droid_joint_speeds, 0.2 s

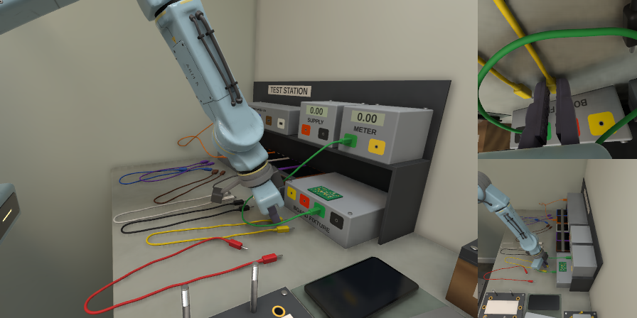R joints -3 53 -8 101 -12 4 27, 659 -51 17, 39 -13 -91, 32 95 0, 9. Torso joints 575. Base. Camera 380 -433 275, 44 85 -28, 89 -45 2

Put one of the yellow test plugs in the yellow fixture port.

[0.00, -0.25, 0.00, 0.28, -0.02, -0.04, -0.04, 1.00, 0.000, 0.000, 0.000, 0.00]
